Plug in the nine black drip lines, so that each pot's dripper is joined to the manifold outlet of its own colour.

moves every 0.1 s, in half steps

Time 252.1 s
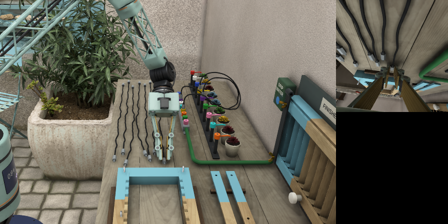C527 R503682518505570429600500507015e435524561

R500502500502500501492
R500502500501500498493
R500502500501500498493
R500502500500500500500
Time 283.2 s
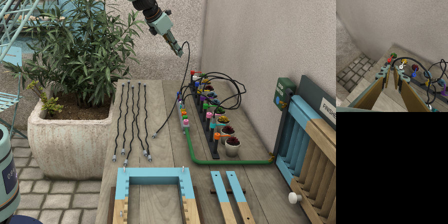C527 R519633688555579527546498411014e395507597

R538554480494530491500
R534550483499534492500
R532546486503534492500
R534548490505536489500
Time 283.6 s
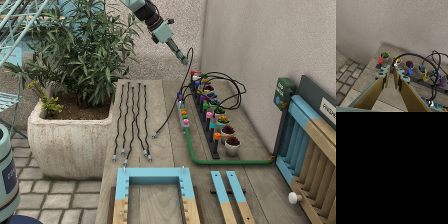C527 R526643685563576513526496403014e400514604

R546552493508536486500
R554558496508532486500
R549550496505520489500
R537530497
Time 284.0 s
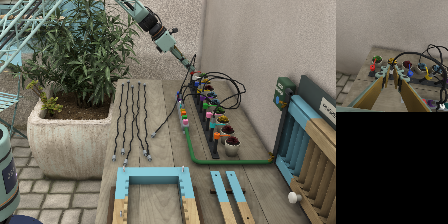C527 R536652685571571504508498400014e406525613

R520514497
R507508497502502501500
hold
hold
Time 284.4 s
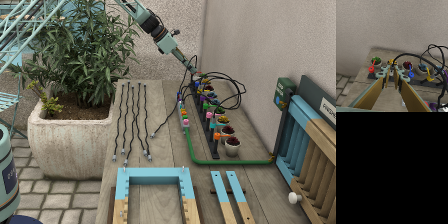C527 R538653685571571504507499400014e408527614

hold
hold
R498504499
R500508497
R500510497
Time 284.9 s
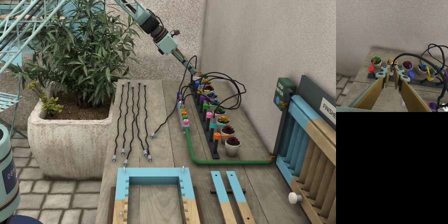C527 R538654685571571504507499400014e408527614

R500510500
R499512502
R500516500
R500520500
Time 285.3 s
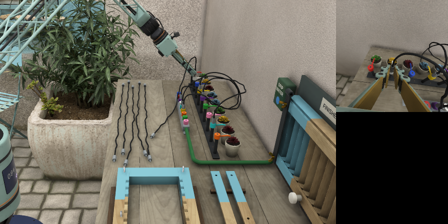C527 R538657685571571504507499400014e409528615

R500522500
R500528500
R501530498
R501530498
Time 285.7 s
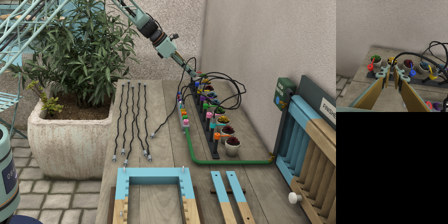C527 R538659685572569505507499400014e409529616

hold
hold
hold
R498510499
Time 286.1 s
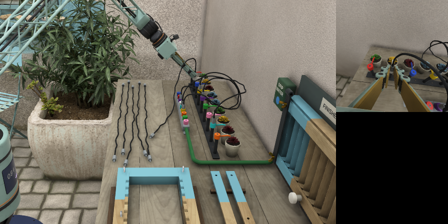C527 R538659685572569505507500400014e409530616

R500500500
R500498500
hold
hold
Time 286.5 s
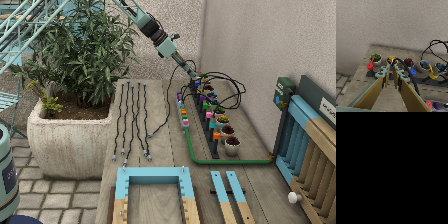C527 R538659685571570505507500400014e409529615

hold
R500498500499500502510
R498500499501500498509
hold
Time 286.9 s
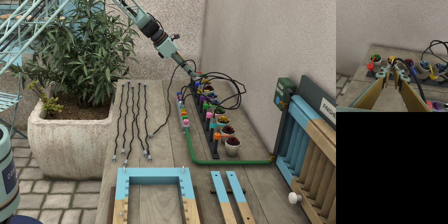C527 R538659685570571504507499400015e410529615

hold
hold
hold
R486490500500498500500
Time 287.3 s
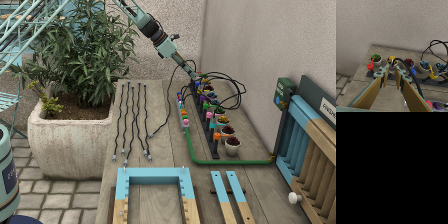C527 R537659685570571504507499400023e409529615

R467476499
R440452495500496500500
R421438494497494500500
R403422493493490500500
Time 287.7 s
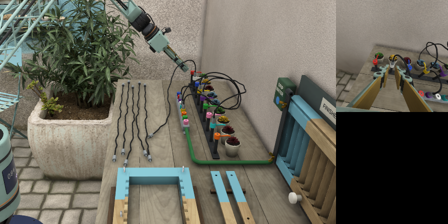C527 R524649684571570507511499401023e401520612

R394414494486486500500
R391410492477482501500
R391414492470478501500
R392418480463478501500
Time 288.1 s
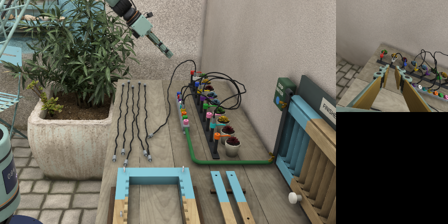C527 R501630682572570507526482405023e382504604

R398424465460478501500
R417440437458480504500
R444458406453484508500
R472478380448488512500
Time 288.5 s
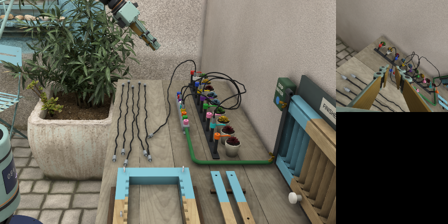C527 R486619667570571496540456420023e368493594

R491490364444490517500
R505500354443490521500
R511506356443492526500
R515510357444494531500
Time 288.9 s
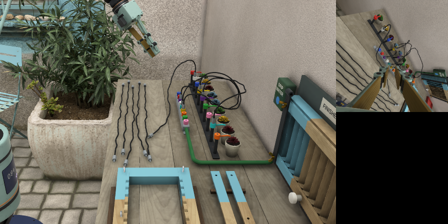C527 R486619637561575474555437446023e369490586

R517512358446494535500
R518516356450494540500
R517520358454496544500
R519526359459496547500
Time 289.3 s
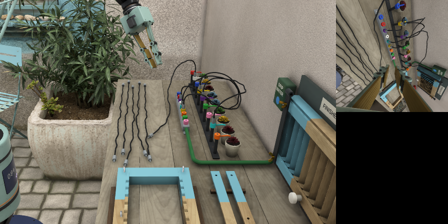C527 R490622608541578452576442470023e378493583

R519534362463498550500
R518548366469498551500
R517568375473500552533
R513588392478500553500
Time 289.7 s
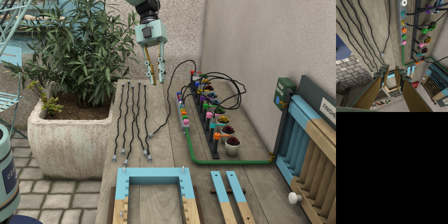C527 R493633581513578438593470481024e396500580

R511606415480498552500
R508608444483498545500
R505600469487498532500
R499578487491498520500
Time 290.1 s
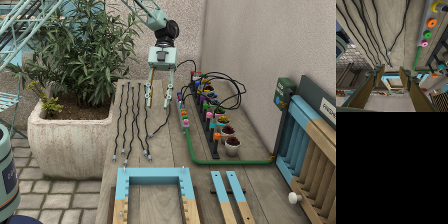C527 R494654570491572431599497484056e419518584

R499552494495498511500
R500524500
R500508500
hold
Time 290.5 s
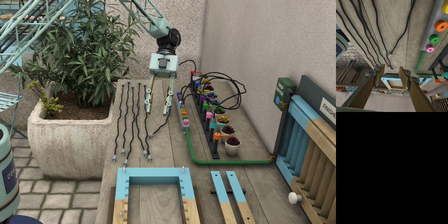C527 R494659570489570430599500484056e424524586

hold
hold
R496508495500506500500
R492518490500512500500
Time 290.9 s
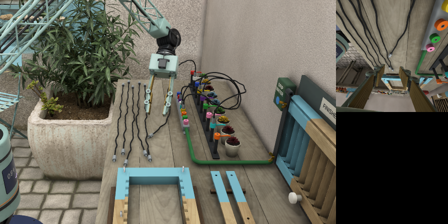C527 R493660569487570430598500482056e425524586

R491528481503524500500
R486534478505536496500
R487544474502538497500
R486550475500532500500
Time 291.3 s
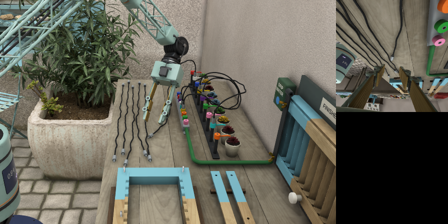C527 R491668565473572436591498460056e432529582

R489544480499520504500
R492532487499508504500
R495518497
hold
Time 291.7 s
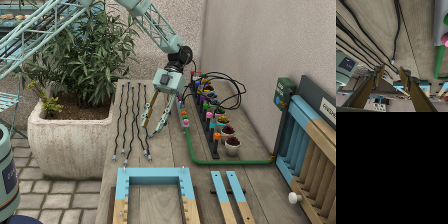C527 R489674562468571437589500454056e437534581

hold
hold
hold
R504500505500500500462
R506502512
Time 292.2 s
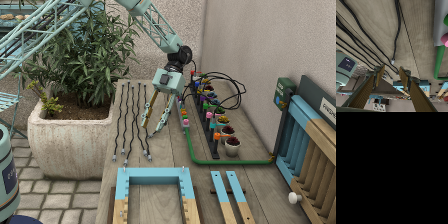C527 R490674563468571437589500454055e437534581

R507508515
R507514515
R507518515
R508520513
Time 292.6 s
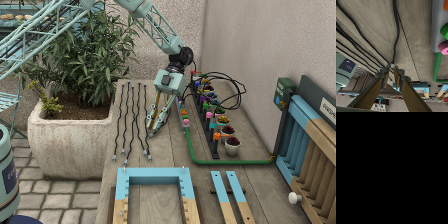C527 R491677566468571437589500454018e439537583

R504520508
R502518501
R500514500
R500510500
